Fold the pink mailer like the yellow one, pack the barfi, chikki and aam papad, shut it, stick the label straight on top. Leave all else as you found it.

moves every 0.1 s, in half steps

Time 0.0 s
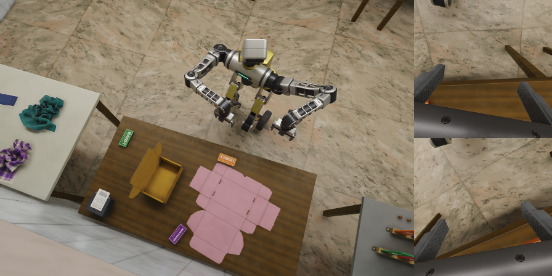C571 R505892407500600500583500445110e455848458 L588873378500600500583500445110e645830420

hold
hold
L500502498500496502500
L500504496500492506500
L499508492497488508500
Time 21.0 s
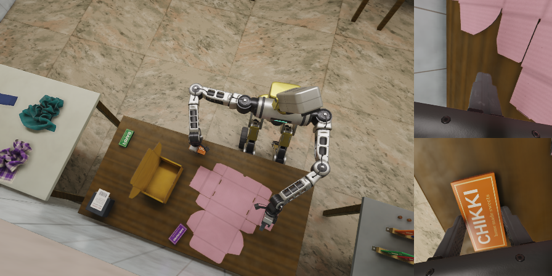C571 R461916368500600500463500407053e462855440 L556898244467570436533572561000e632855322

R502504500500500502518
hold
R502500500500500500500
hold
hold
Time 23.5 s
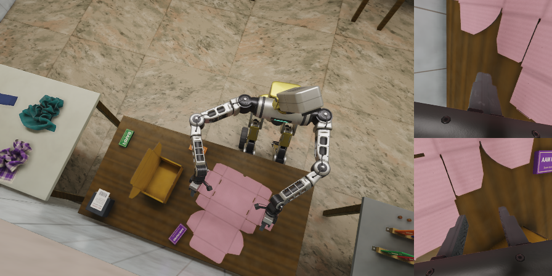C571 R460899295477588460459453422047e465851389 L556898244467570436533572561000e632854322

R500500502500500500497
hold
R500500500500500500497
hold
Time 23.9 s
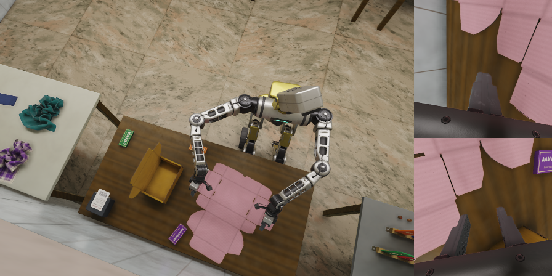C571 R460899295477588460459453422041e465851389 L556898244467570436533572561000e632854322

R500500500500500500497
hold
R500500500500500500497
hold
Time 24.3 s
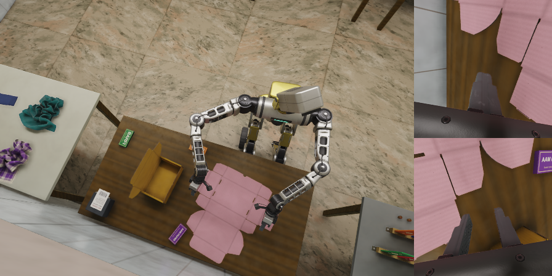C571 R460899295477588460459453422035e465851389 L556898244467570436533572561000e632854322

R500500500500500500497
hold
R500500500500500500497
hold
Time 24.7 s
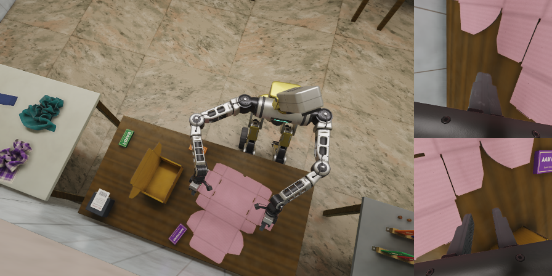C571 R460899295477588460459453422029e465851389 L556898244467570436533572561000e632854322

R500500500500500500497
hold
R500500500500500500497
hold
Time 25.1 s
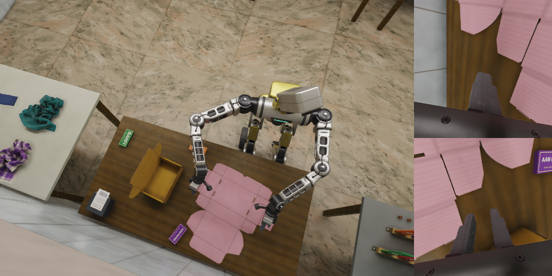C571 R460899295477588460459453422023e465851389 L556898244467570436533572561000e632854322

R500500500500500500497
hold
R500500500500500500497
hold
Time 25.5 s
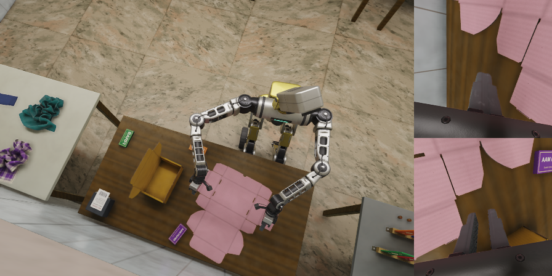C571 R460899295477588460459453422017e465851389 L556898244467570436533572561000e632854322

R500500500500500500497
hold
R500500500500500500497
hold
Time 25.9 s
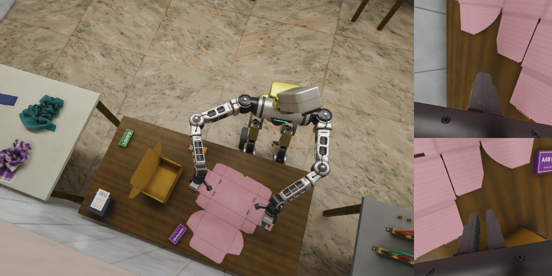C571 R460899295477588460459453422011e465851389 L556898244467570436533572561000e632854322

R500500500500500500497
hold
R500502500500500500494 L500504500
R498534498 L500536502500498500500
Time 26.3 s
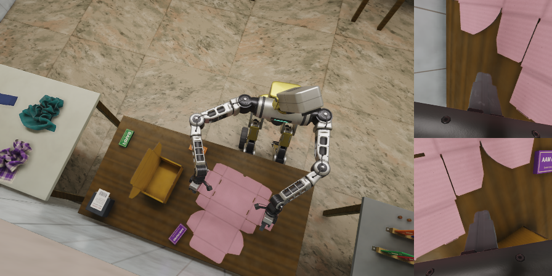C571 R460900295477588459459453422000e465851389 L556899244467569436533572561000e632855322

R498576498500498500500 L498576502
R498590498 L498588502
R500572500 L500570502e490530503
R518538503e500504502 L511538519500496498500
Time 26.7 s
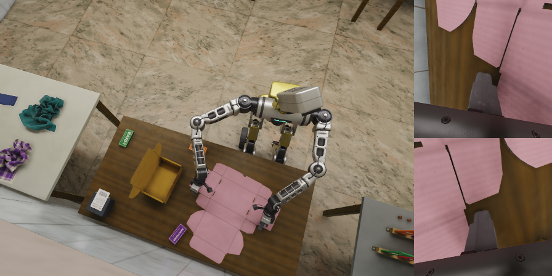C571 R460916295477588460459453422000e465857388 L556915245468570436532572562000e630862323

R539514509500496500500 L521514540504494498500
R555504510500492500500 L542502550508492497500
R555504510500490500500 L562504547510490495500
R556504508500490498500 L571504544512490495500
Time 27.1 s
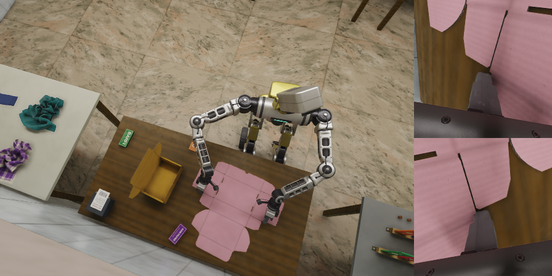C571 R469916297478588457464452420000e465856389 L565916255474574437530568567000e641861321

R556504506502490498500 L573504544514490495500
R554504506502490498500 L571506544515488493500e562482505
R554504506500488498500 L571506544515488493500e556480506
R554504506500488498500 L571506546515488493500
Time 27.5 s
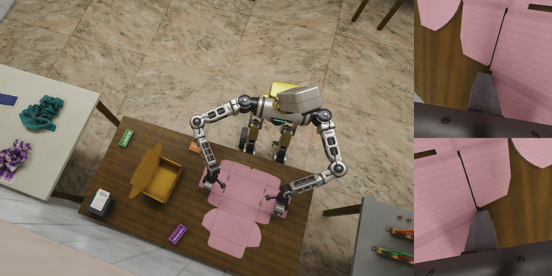C571 R480916298482588456469452418000e465856389 L581916265482580443526560576000e654857322

R556504504502488500500 L573506546514488495500
R556504506502490500500 L571504546512488495500
R554504506500490498500 L571504546512490495500
R554504506500490498500 L571504546514490497500e555486518
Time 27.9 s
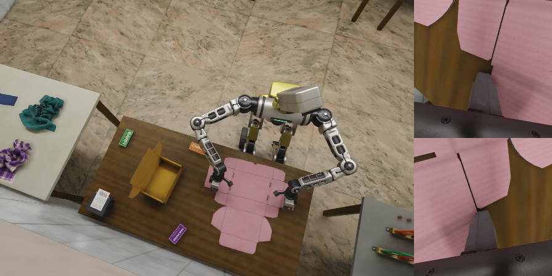C571 R490916300484588455476452416000e466856388 L595916274488585449522552583000e667856325

R556504504502490498500 L571504544514488497500
R556504504502488498500 L548504532510492497500
R554504506500490498500 L519502514
R538504505500492498500
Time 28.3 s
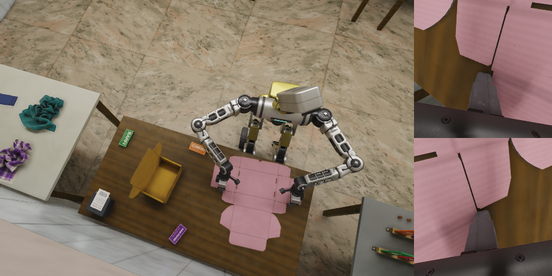C571 R501916301487588454481452414000e467856385 L603916280492588454518547586000e675854329

L500502498
hold
R504504498
hold
B492500500
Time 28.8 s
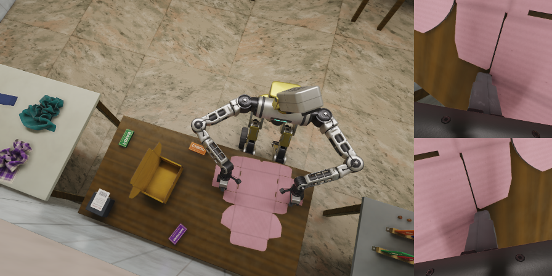C571 R502916301488588454482453414000e467856385 L603916280492588454518547586000e675854329

B478500500
B463500500
B455500500
B456500500
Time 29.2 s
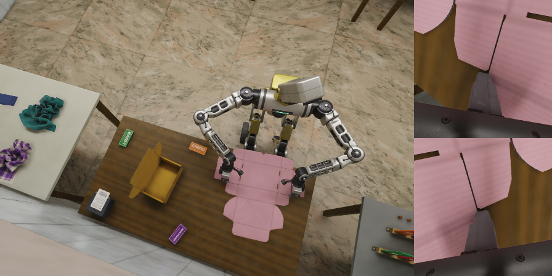C571 R506916316489588454482452414000e470857397 L607916295492588453518547586000e678854342

B467500500
B485500500
hold
hold
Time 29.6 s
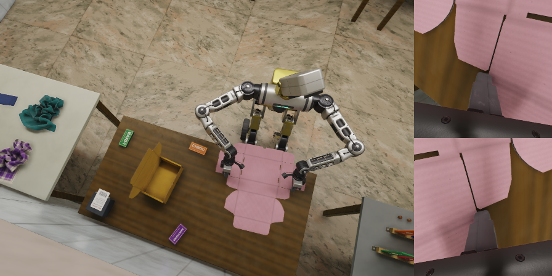C571 R507916323489588455482453413000e472856406 L608916302492588454518547586000e680854350

hold
hold
hold
R501504510500500500500 L501502512
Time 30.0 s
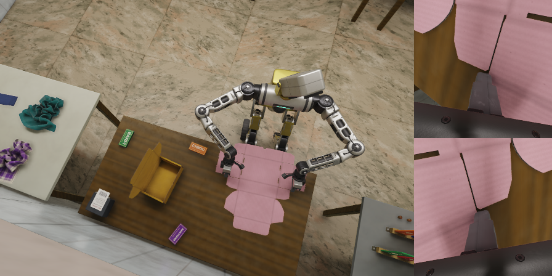C571 R507916323489588455482453413000e472856406 L608916301492588454518547586000e679854350

R502504520 L504504524
R502506520 L502504522
hold
L500504504
hold
R498502502 L502502500
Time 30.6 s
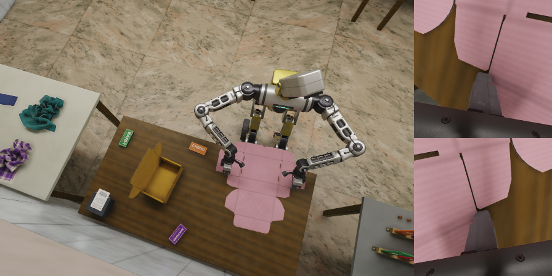C571 R507916325489588454482453414000e471857408 L609916304492588453518548586000e681854351

R483490491 L509488485
R471474484 L515474467502498502500
R506458504505498492500 L509474461505498514500
R553458540511496483500 L501486466510498529500
